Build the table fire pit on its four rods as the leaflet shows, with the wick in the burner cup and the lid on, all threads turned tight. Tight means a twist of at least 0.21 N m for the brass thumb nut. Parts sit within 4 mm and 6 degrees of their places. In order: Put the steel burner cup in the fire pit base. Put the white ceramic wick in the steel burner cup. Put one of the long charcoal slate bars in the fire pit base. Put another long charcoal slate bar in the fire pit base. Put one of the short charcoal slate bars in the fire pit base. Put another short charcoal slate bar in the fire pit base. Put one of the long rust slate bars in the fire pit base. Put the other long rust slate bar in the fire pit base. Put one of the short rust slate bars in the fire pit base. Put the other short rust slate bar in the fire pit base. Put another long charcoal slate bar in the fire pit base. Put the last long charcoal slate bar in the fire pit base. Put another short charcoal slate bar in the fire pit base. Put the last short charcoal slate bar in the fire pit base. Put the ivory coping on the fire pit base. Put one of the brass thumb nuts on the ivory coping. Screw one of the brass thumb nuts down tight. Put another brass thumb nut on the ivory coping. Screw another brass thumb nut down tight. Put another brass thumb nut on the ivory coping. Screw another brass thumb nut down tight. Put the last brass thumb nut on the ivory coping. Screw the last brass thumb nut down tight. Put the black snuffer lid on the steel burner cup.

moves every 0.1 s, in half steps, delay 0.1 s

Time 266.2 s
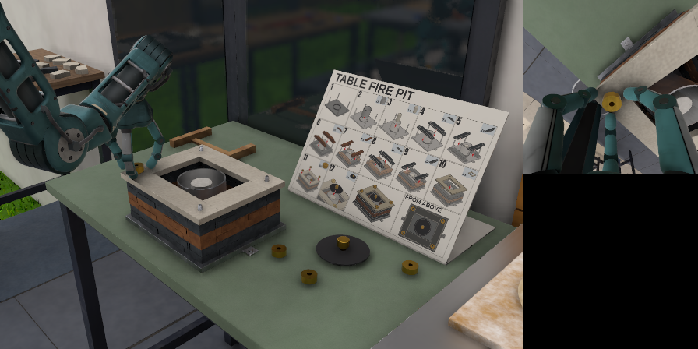C526 R437618507500600500589500454046t500468653i527516653m473515652e423578443

hold
R499500498
R500500500
hold
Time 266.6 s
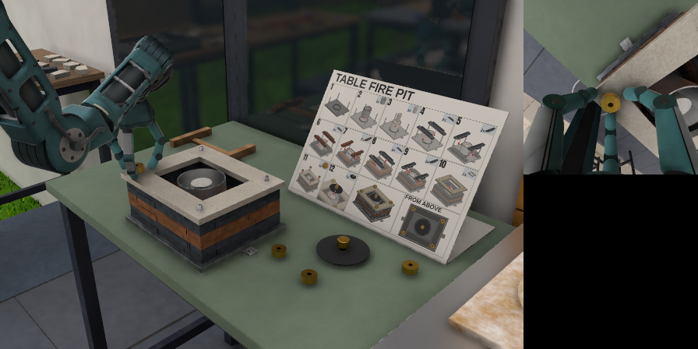C526 R437619507500600500589500454046t500468653i527516653m473515652e424578443

hold
R536500508
R567498509
R567498493
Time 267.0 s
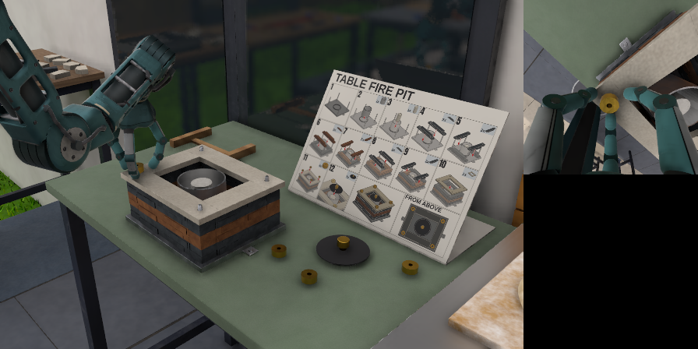C526 R438619508500600500589500454046t500468653i527516653m473515652e425577444

R545500469t500502499
R512500448
R482500442t500502499
R455500459
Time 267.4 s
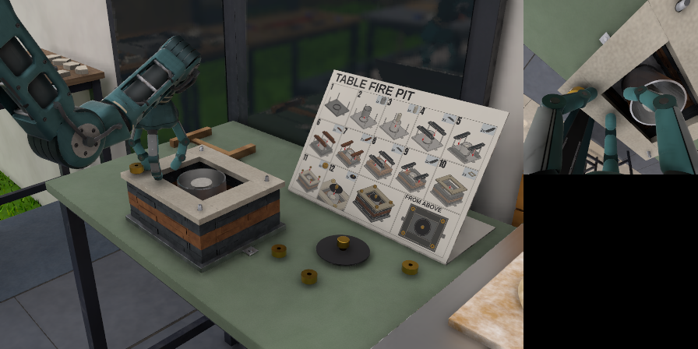C526 R450618504500600500588500453045t500469652i527516653m473515652e429577443

R444502489
R459502529t500497501
R486502553
R521500559t500495501
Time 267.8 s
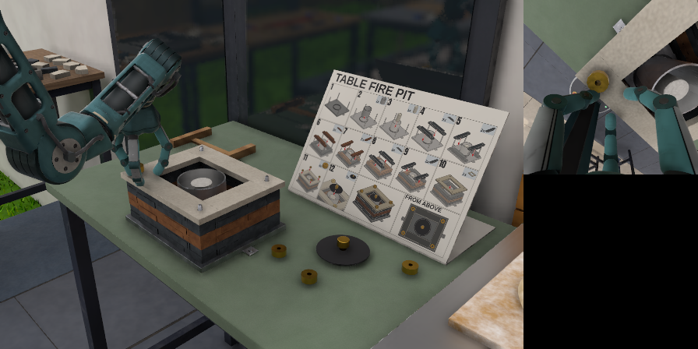C526 R441619500500600500589500454043t500472651i527516653m473515652e424579439

R548500551
R555502513t500505499
R546502475t500507499
R512500448t500505499
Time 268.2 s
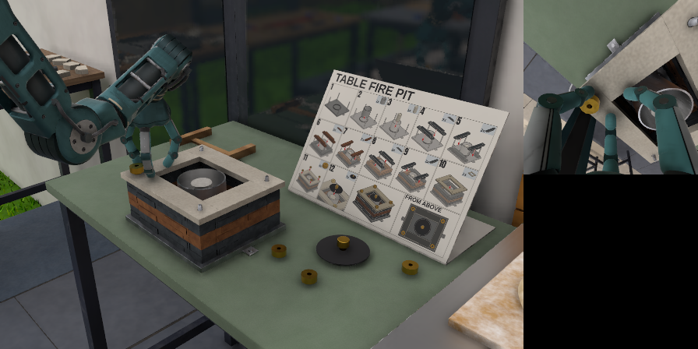C526 R446619509500600499589500454049t500463653i527516653m473515652e429576446

R478498439t500504499
R452500458t500501500
R445502491t500498501
R464502531t500498501
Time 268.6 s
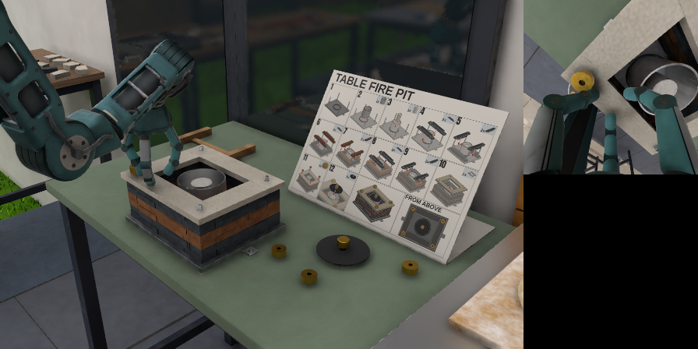C526 R446619498500600500588500453044t500471652i527516653m473515652e425579438

R489502554
R511500562
R524500557t500501500
R499502523
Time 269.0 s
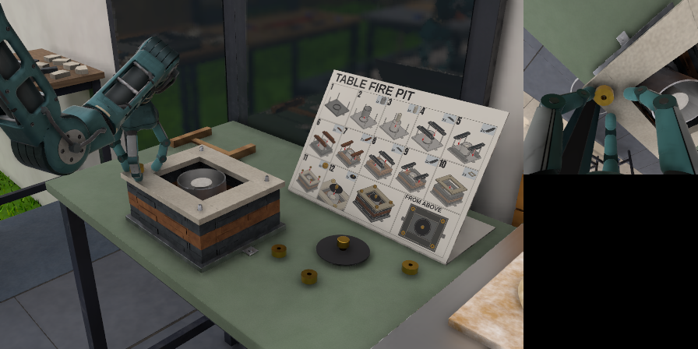C526 R441619506500600499589500454048t500465653i527516653m473515652e425577443

R468500492t500502499
R464498481
hold
R496500497
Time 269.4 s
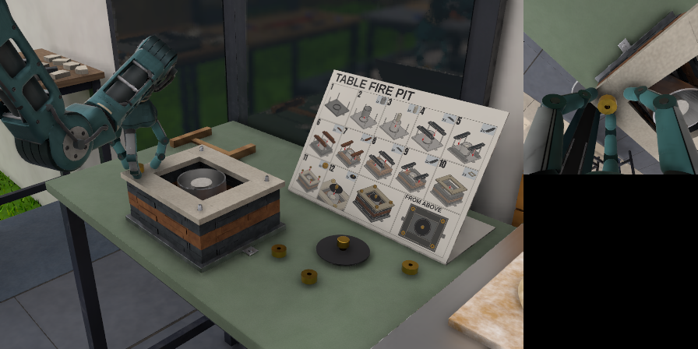C526 R438619508500600500589500454046t500469652i527516653m473515652e424578443

hold
hold
hold
R535498510
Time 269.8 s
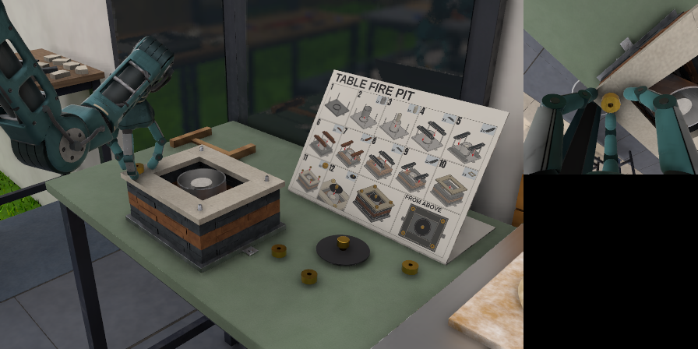C526 R437619508500600500589500454045t500469652i527516653m473515652e424578443

R566498516
R570498498
R549500469
R512500443
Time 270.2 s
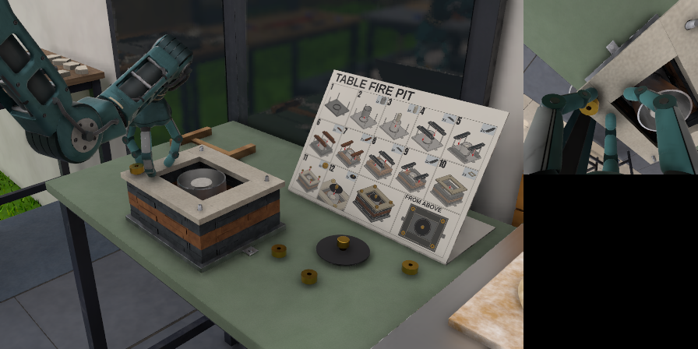C526 R447619509500600500589500454046t500469652i527516653m473515652e429575446

R476500436
R448500455
R439502488t500497501
R460500531
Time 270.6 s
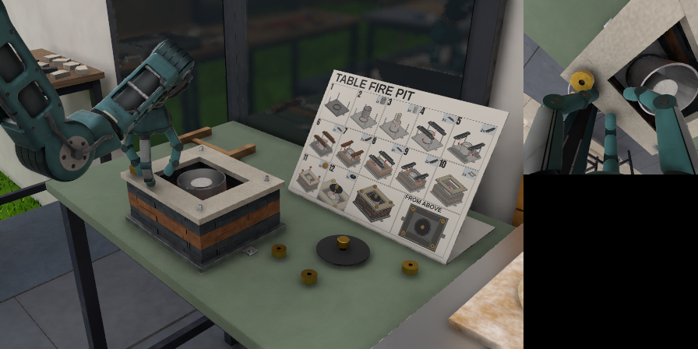C526 R446619498500600500589500453045t500470652i527516653m473515652e425579438

R489502559
R526500564
R553500551
R559500511t500505499
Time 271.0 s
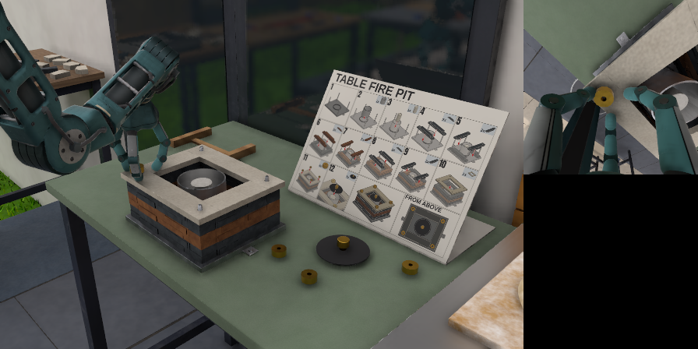C526 R441619507500600499589500454049t500464653i527516653m473515652e425577444

R545500469t500504499
R509498441t500501500
R476498436
R448502455
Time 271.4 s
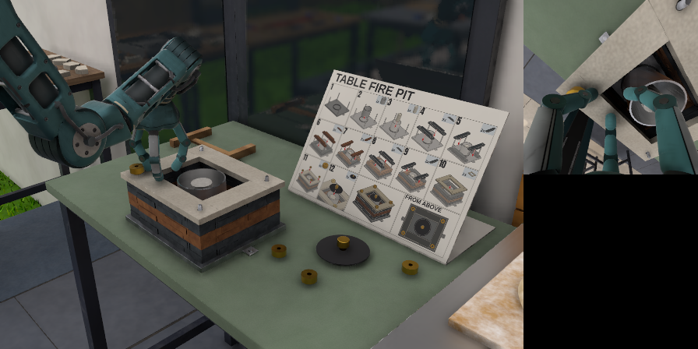C526 R450619505500600500589500454045t500469652i527516653m473515652e429577443

R442502490t500496501
R461500533
R487502560t500499500
R512500564
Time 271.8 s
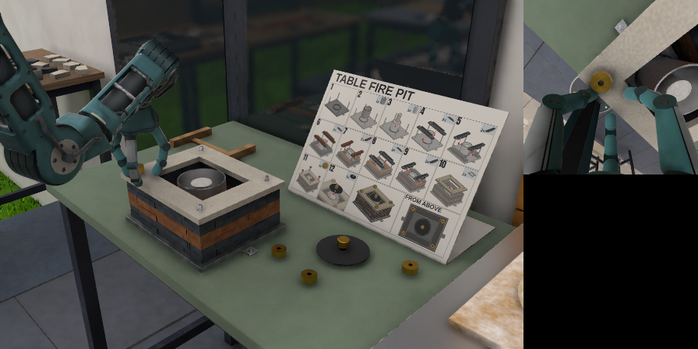C526 R440619500500600500589500454046t500468653i527516653m473515652e423580438

R525498555i497499500m502499500
R501500518502498499500i493496500m507496500
R468502488502496499500i489494500m510494500
R463500479500496500500i490494500m510494500
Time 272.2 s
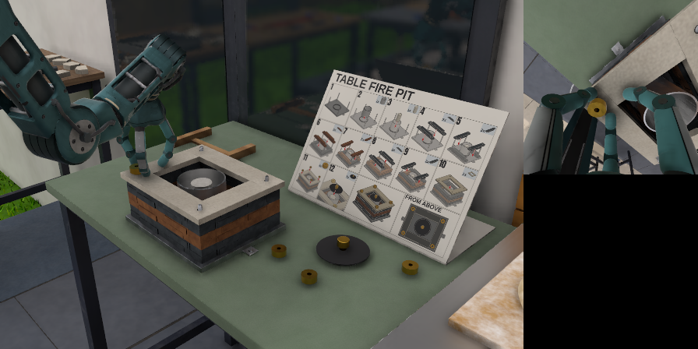C526 R443619510500600499589500454045t500468653i526515653m474515652e426576446

Rt500510497i492495496m508495496
R496500500501498502500t500521493i482490488m518489488
R501502502501506502500t500529487i470483476m529483477
R499500503500544500500t500523487i468482474m531482475
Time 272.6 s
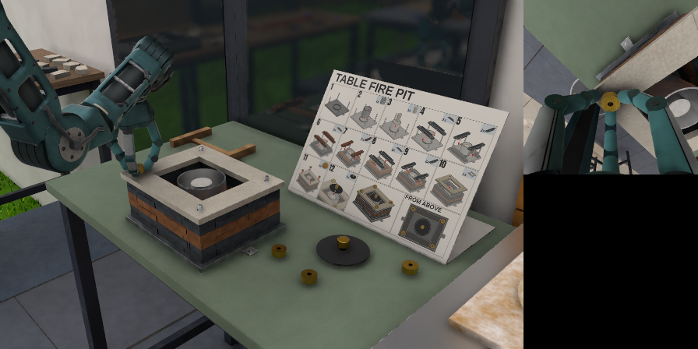C526 R438619507500600500590500456024t500478650i517510652m484510651e424578443

R499498503500588500500i470483476
R499496503502610499500
R499496503502616499500
R499496503502616499500i470483477
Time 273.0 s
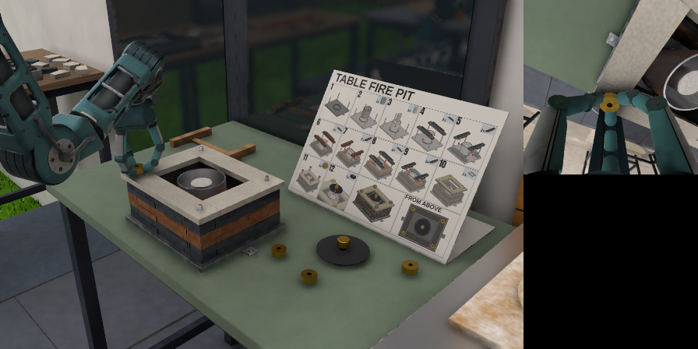C526 R438619507500600499558500418021t500479649i516509650m484509650e420581437

R500496504502608499500
R500496504502570499500
R500496504502530499500
hold
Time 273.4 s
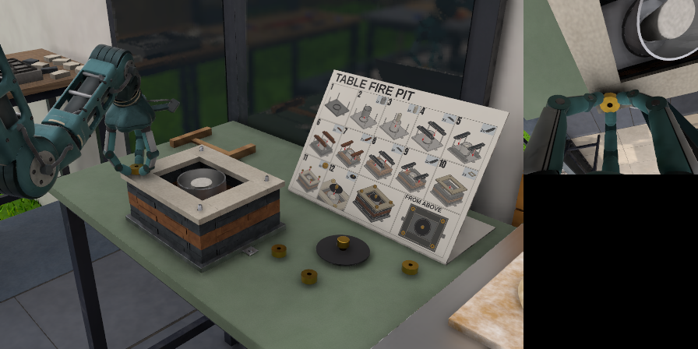C526 R437620507499600500492500400021t500479649i516509650m484509650e415583431

hold
Rt500516492i476487484m524487484
Rt500506498i491495496m509495496
Rt500499500i501500500m499500500
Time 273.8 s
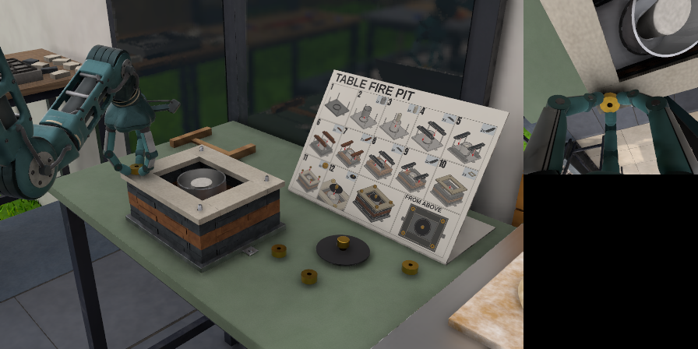C526 R437620507499600500489500401022t500479649i516509650m484509650e414583431

Rt500499500
Rt500498499i501500499m499500499
R502498504t500498500i501500499m500500499
Rm500500499
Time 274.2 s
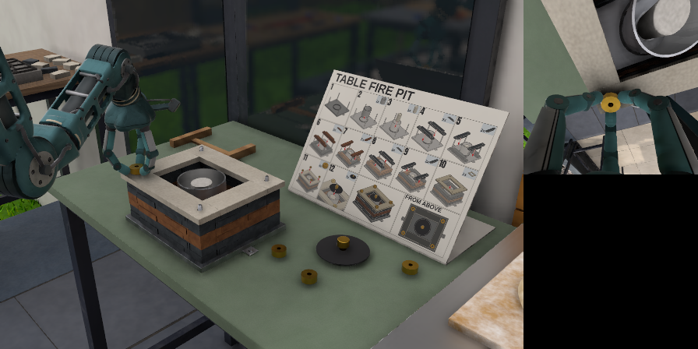C526 R437619508500600500489500401028t500477649i519511651m481511651e414583431

Rt500501500
Rt500502500
Rm502499499
R500500500500492500500
R500500500499454498500i499499500
R502500499499414498500m502499499
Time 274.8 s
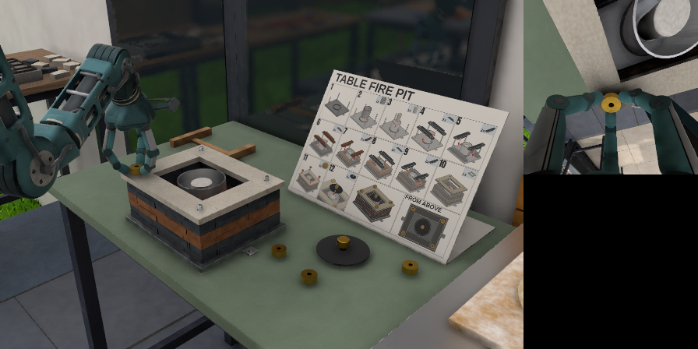C526 R437619508500600500491500400028t500478649i520511650m480511651e415583431

R502500499500390500500
R501500502501384502500t500494503i503502502m499501502
R501500502500384500500t500505499i490494496m509495497
R501500502500392500500t500517492i476486485m524486486
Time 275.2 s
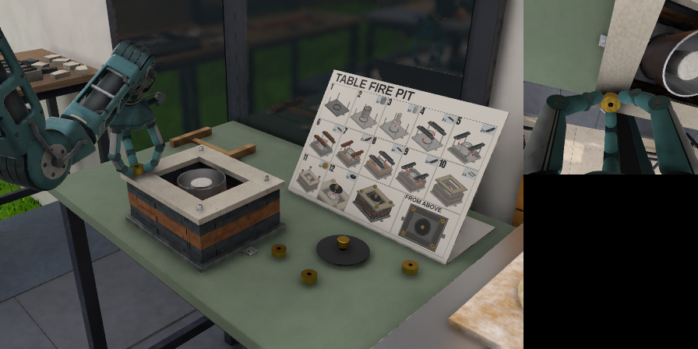C526 R437619508500600500548500412027t500478650i519511651m481511650e419581436

R500500500499430503500t500527485i466481474m533481474
Rt500523487i469482476m531482476
hold
R500498500499506498500i470483478
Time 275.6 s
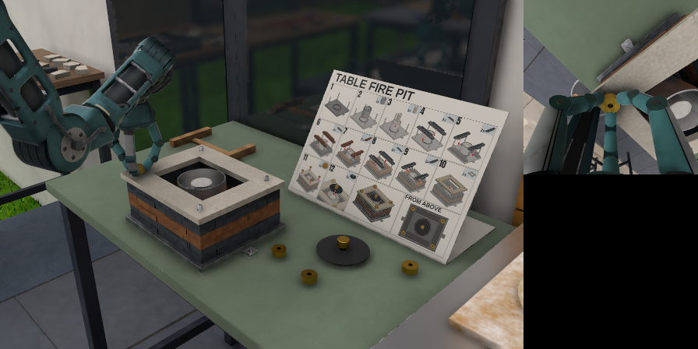C526 R438619508500600500590501456022t500480649i516509650m483510650e424578443

R500498500499544498500
R499498498500586500500
R499498498502610499500
R499498498502616499500
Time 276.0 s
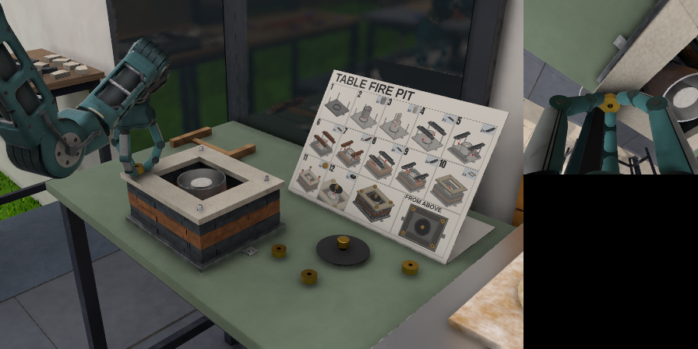C526 R438619508500600499573500432022t500481649i516509650m483510650e422580439

R498498501502618499500
R497498504502610499500
R498498505502572499500i472484479m529483478
R501498506502532499500t500525486
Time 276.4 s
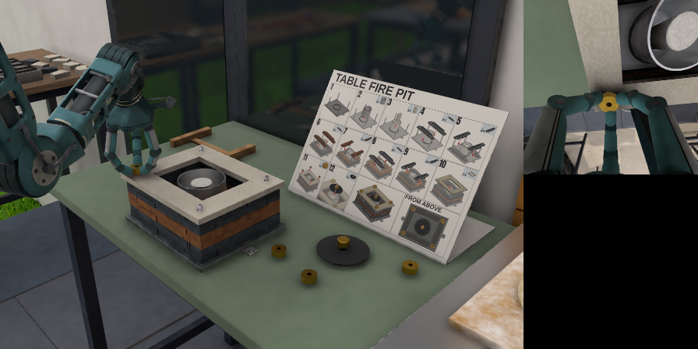C526 R438619507500600499511499401021t500478650i515509649m485509650e415582432

R502498508
hold
Rt500519490i478487485m522487484
Rt500507497i492495496m508495496
Rt500499500i500500501m499500500
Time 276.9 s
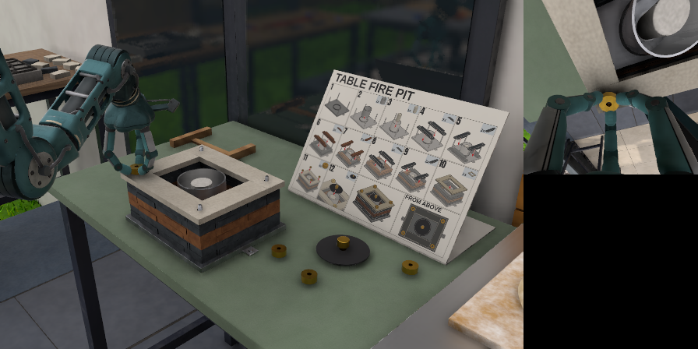C526 R437619507500600500491500400021t500478650i515509649m485509650e414583431

Rt500499500i501500500
Rt500498500i501501500m500500499
Ri500500499
Rt500499500
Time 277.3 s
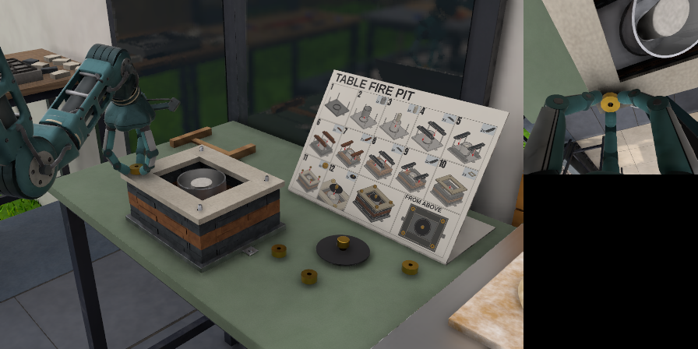C526 R437619508500600500489500401028t500476650i518510651m481511651e414583431

Rt500502500
Ri498499499
Rm503498499
Ri497498499
R500496500i497498498m504498499
R500478500
R505460497
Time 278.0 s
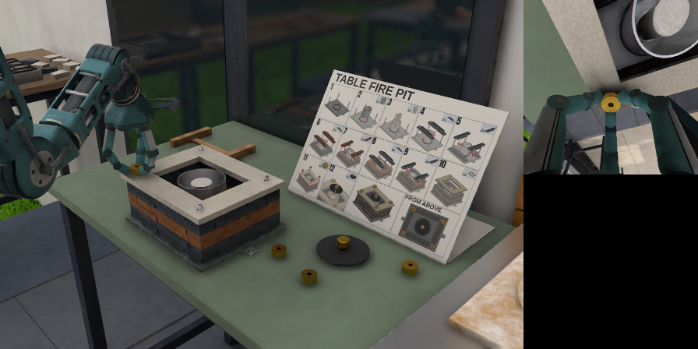C526 R437619508500600500489500401027t500477650i518510650m481511651e414583431

R529454478500502500500m504498498
R557462453498506501500t500497501i505503502m495503501
R576478436498508501500t500492502i510506503m490506502
R584492429500508500500t500492502i511506503m489506503
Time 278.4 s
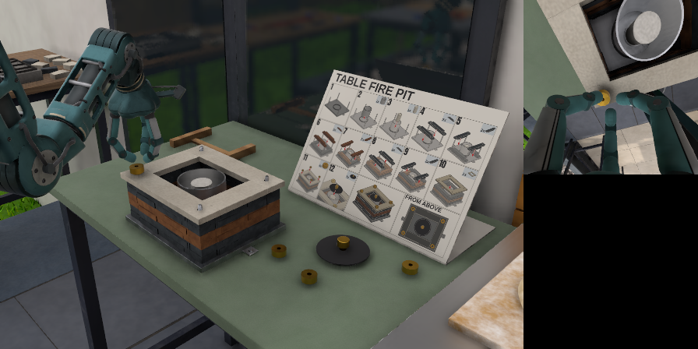C526 R443611503500600500487500401024t500477650i516509649m484509649e416582432

R591500430500508500500t500494501
R595500437500508500500m496502501
R600500450499508498500i502501501
R605502459497508499500t500499500
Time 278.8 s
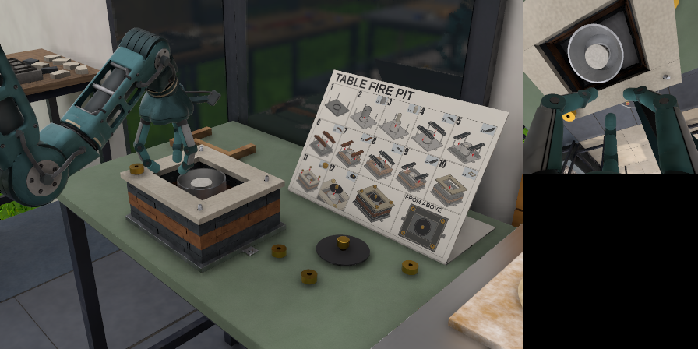C526 R459610490500600501482501402044t500469652i526515652m474515652e420583427

R609506466497508499500
R611508469499508498500
R609514470499506498500
R607520471500506500500
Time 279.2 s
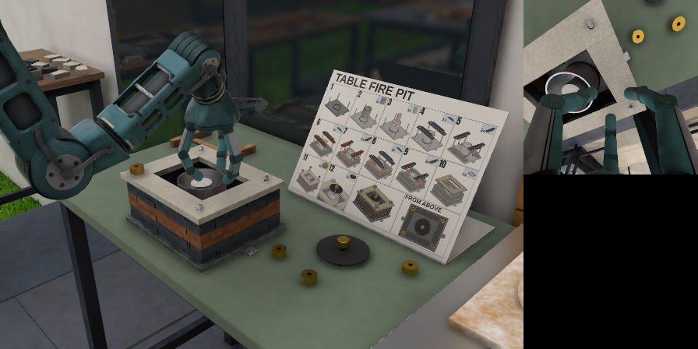C526 R484611481500600500476500403047t500468652i528516653m473516652e431580429

R602530470500506500500
R595544469501506497500
R569570476
R540588485
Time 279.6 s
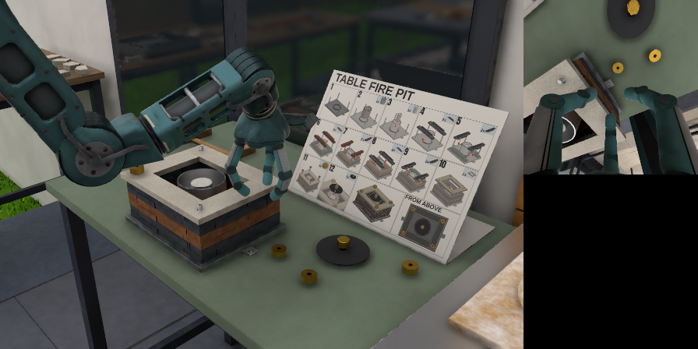C526 R505617475499600500471500404047t500468652i528516653m473516652e443576430

R515586494
R504570500
R498540501
hold
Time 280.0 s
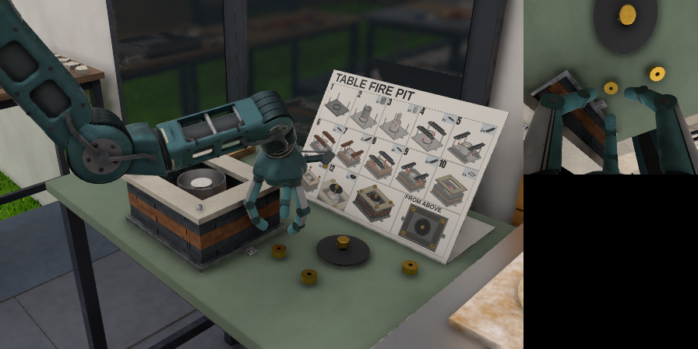C526 R511634473500600500471500404047t500468652i528516653m473516652e445575429

R498502501500500500500
hold
hold
R500498500
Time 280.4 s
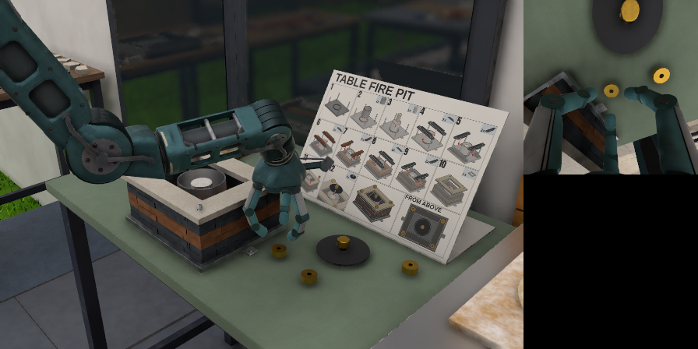C526 R511636473500600500471500404047t500468652i528516653m473516652e445575429

hold
R499512498
R498534496500502500500
R498546496
